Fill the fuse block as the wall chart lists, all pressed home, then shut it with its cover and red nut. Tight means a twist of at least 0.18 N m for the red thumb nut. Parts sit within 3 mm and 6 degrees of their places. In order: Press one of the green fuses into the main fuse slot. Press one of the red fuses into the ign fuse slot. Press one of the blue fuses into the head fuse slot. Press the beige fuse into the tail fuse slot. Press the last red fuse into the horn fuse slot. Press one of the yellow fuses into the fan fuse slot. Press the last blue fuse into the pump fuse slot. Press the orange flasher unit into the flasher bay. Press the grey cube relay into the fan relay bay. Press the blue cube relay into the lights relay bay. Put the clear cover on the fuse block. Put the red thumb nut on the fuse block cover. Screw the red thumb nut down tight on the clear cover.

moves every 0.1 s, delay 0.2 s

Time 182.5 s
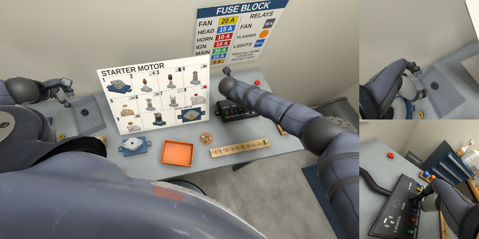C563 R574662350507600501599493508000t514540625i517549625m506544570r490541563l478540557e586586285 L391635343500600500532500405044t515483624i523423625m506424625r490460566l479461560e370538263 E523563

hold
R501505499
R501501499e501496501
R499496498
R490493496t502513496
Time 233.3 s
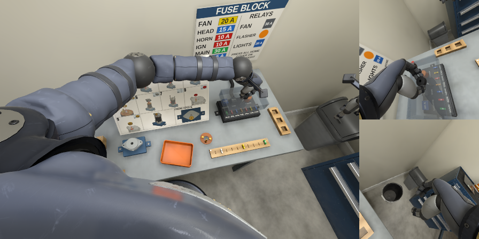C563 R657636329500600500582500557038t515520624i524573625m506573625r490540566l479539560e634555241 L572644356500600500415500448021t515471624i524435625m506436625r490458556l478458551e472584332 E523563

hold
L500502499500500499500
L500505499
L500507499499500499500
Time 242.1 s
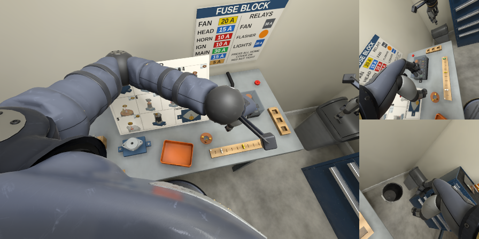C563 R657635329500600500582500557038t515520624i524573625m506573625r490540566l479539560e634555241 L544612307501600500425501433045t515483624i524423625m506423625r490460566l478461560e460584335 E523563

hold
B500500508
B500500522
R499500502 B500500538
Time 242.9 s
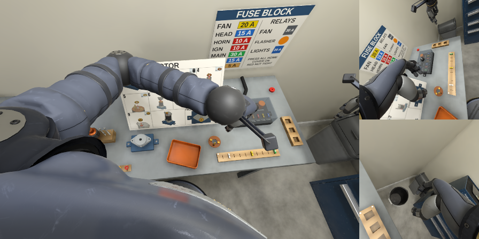C563 R657636330499600500582500557038t515520624i524573625m506574625r490540566l479539560e634555238 L544612307500600500425500433045t515483624i524423625m506423625r490460566l478461560e463584335 E523563

B500500569
B500500565
B500500558
B500500548
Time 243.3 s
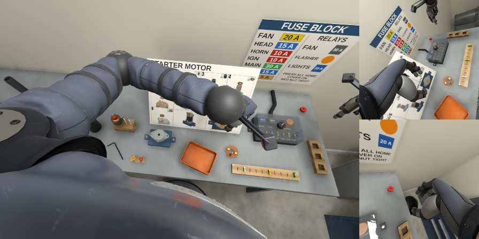C563 R657635330500600500582500557038t515520624i524573625m506573625r490540566l479539560e634555241 L544612306500600500425500433045t515483624i524423625m506423625r490460566l478461560e460584334 E523563

B500500534
R501500498 B500500518
hold
R502500497 L502499498
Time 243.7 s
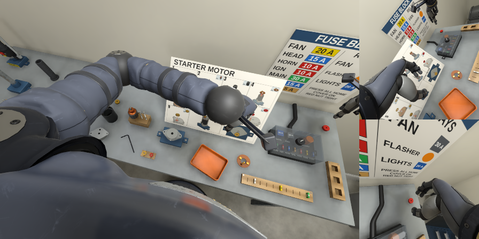C563 R657635330500600500582500557038t515520624i524573625m506574625r490540566l479539560e635555240 L544612306500600500425500433045t515483624i524423625m506423625r490460566l478461560e461584334 E523563

hold
hold
hold
R505507500500499500500
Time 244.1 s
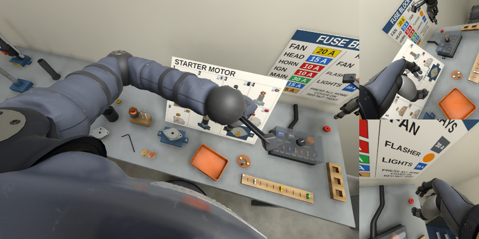C563 R657636330500600500582500557038t515520624i524573625m506574625r490540566l479539560e634555241 L544612306500600500425500433045t515483624i524423625m506423625r490460566l478461560e460584335 E523563

R512517499500498500500t500505499i499497499m500497499l500500499
R520528498500497500500t501500500i500499500m500499500l500499500
R525535499500496500500t500505500i500497500m500497500l500500499
R525537499500496499500t500499500i500501500m500501500l500500501
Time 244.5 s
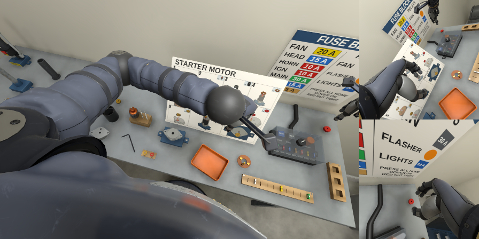C563 R661640329500600500581501559034t515523624i523572625m506572625r490540566l479539559e634556241 L544612306500600500425500433045t515483624i524423625m506423625r490460566l478461560e461584334 E523563

R521536499501497499500i500501500m500501500
R515534499501498499500
R509532500500498499500e487520517
R504524500l500500499
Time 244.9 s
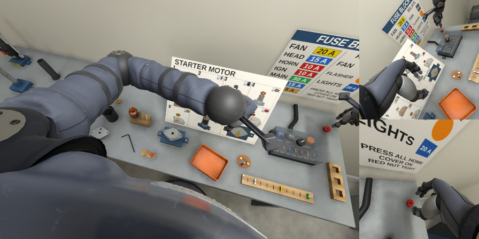C563 R671657329500600500578500563035t515522624i524572625m506572625r490540566l479539560e630565246 L544612306500600500425500433045t515483624i524423625m506423625r490460566l478461560e461584334 E523563

R501514500
R500506500
hold
hold
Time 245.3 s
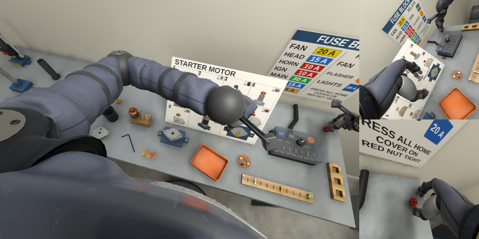C563 R672666329500600500577500564035t515522624i524572625m506572625r490540566l478539559e626572252 L544612306500600500425500433045t515483624i524423625m506423625r490460566l478461560e461584334 E523563

hold
R501504499
R501508499
R500511500500500501500
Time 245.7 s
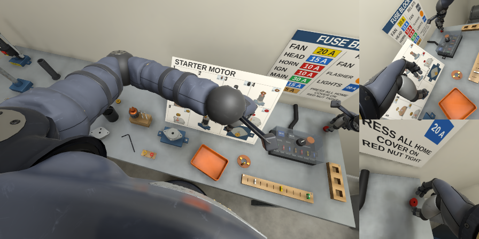C563 R672666329501600500577500564035t515522624i524572625m506572625r490540566l478539559e626573252 L544612306500600500425500433045t515483624i524423625m506423625r490460566l478461560e461584334 E523563

R500510500
R500508500
R500505500
hold
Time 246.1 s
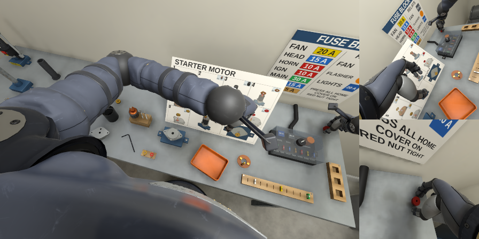C563 R672670328500600500577501564035t515522624i524572625m506572625r490540566l478539559e624576254 L544612306500600500425500433045t515483624i524423625m506423625r490460566l478461560e461584334 E523563

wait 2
Rt500504500i500496500m500495500
R500500500
Ri500496500m500495500
Rt500503500i500496500m500495500
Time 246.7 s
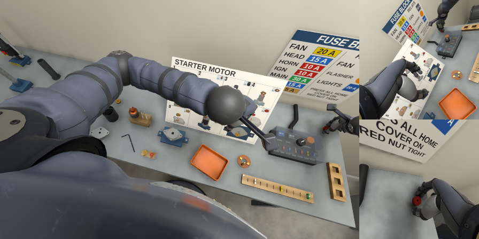C563 R672671329500600500577500564034t515523624i524571625m506571625r490540566l478539559e623577255 L544612306500600500425500433045t515483624i524423625m506423625r490460566l478461560e461584334 E523563

Ri500496500m500495500
Rt500503500i500496500m500495500
Rt500498500i500495500m500495500
Ri500495500m500501500
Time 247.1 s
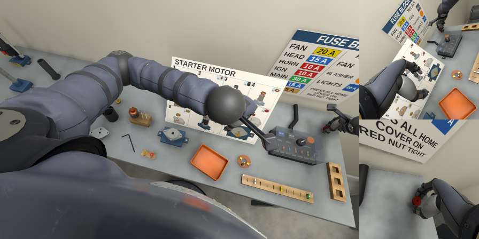C563 R672671329500600500577500564023t515527624i524566625m506564625r490540566l478539559e623578255 L544612306500600500425500433045t515483624i524423625m506423625r490460566l478461560e461584334 E523563

Rt500506499i500499499m500498499
Rt501515497i499498499m500495498r500500497l501500498
hold
Rt501511498i499495499r500500497l501501497
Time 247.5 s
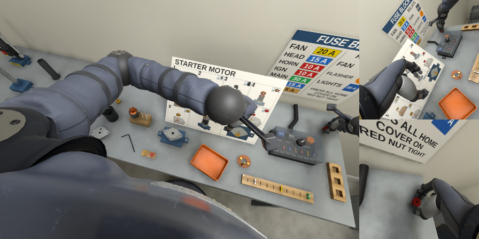C563 R672671329500600500577500564023t515524624i524562626m506563625r490540566l478539559e623577255 L544612306500600500425500433045t515483624i524423625m506423625r490460566l478461560e461584334 E523563

R500496500i499493498m499493497r500500497
R500490500t501511497r500500497l501500498
R496477498500499500500t501512497r500500497l500500498
R488460493500498500500r500500497l500500498
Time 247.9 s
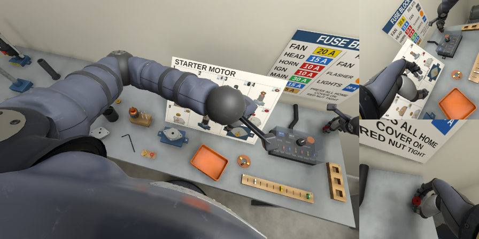C563 R672671329500600500577500564020t515528624i524564625m506562625r490540562l479540556e623577254 L544612306500600500425500433045t515483624i524423625m506423625r490460566l478461560e461584334 E523563

R478452487500496500500t501514496l500500498e526460463
R468453481500494500500t502515496i499493498m500493497r500501498l500501498e522464459
R458461476500493500500t502516495i499492497m500492497l500501498e516472456
R451471474500492501500r500501498
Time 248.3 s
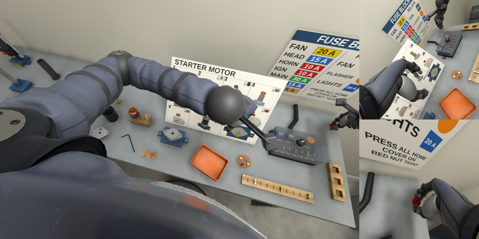C563 R667656326500600500575500566019t515528624i524564625m506562625r490540559l479540553e632565243 L544612306500600500425500433045t515483624i524423625m506423625r490460566l478461560e460584334 E523563

R447482473500492501500r499501499l500501499
R444493472499493501500
R447502475499494501500
R455510480499494501500r500502499
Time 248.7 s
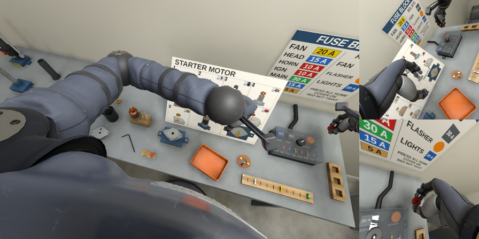C563 R648643315501600501567499574019t515528624i524563625m506561625r490541557l478541551e637556225 L544612306500600500425500433045t515483624i524423625m506423625r490460566l478461560e461584334 E523563

R469511487
R486507494500498501500
hold
hold
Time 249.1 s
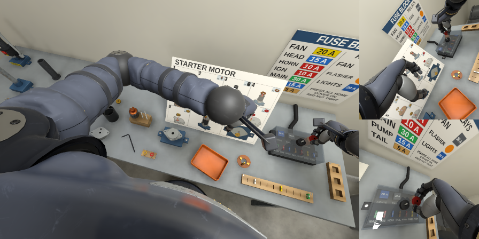C563 R629645306501600500561499579019t515528624i524563625m506561625r490543556l478542551e637557220 L544612306500600500425500433045t515483624i524423625m506423625r490460566l478461560e461584334 E523563

hold
hold
R496501501
R492501502
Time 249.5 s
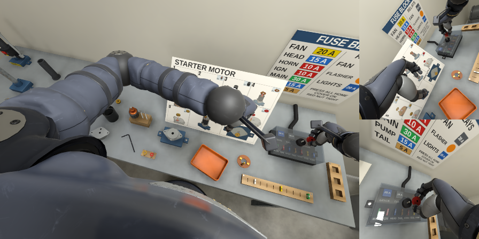C563 R628646306500600500561500579019t515528624i524563625m506561625r490543556l478542551e637558219 L544612306500600500425500433045t515483624i524423625m506423625r490460566l478461560e461584334 E523563

R490502502e500499508
R491502502e500499508
R495501501
R498502500
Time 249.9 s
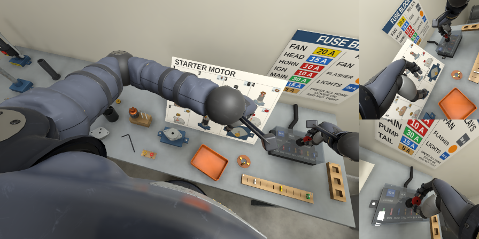C563 R625646307500600500561500580019t515528624i524563625m506561625r490543556l478542551e637558221 L544612306500600500425500433045t515483624i524423625m506423625r490460566l478461560e461584334 E523563

R499503500
R500503500
R500503500
R500503500
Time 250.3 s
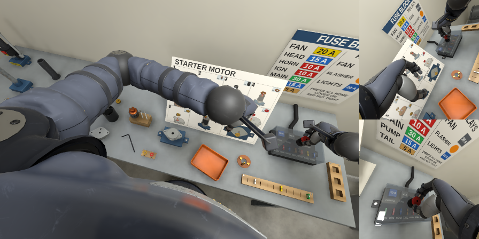C563 R624647307500600500561500579019t515528624i524563625m506561625r490543556l478542551e637558222 L544612306500600500425500433045t515483624i524423625m506423625r490460566l478461560e461584335 E523563

hold
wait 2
R500501500
R500503500
R499504500
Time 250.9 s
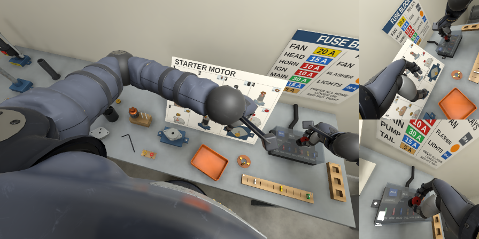C563 R624648307500600500561500579019t515528624i524563625m506561625r490543556l478542551e637559223 L544612306500600500425500433045t515483624i524423625m506423625r490460566l478461560e461584334 E523563

R499503500500502500500
R500502500500514499500
R500501499499527499500
R500501499499540500500
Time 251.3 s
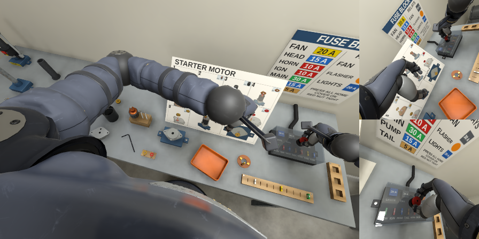C563 R624650307500600500562500579019t515528624i524563625m506561625r490543556l478542551e637559223 L544612306500600500425500433045t515483624i524423625m506423625r490460566l478461560e461584334 E523563

R500501500500550500500e491515536
R500501500500553500500
R500501500499554500500e486516538
R500501500499554500500
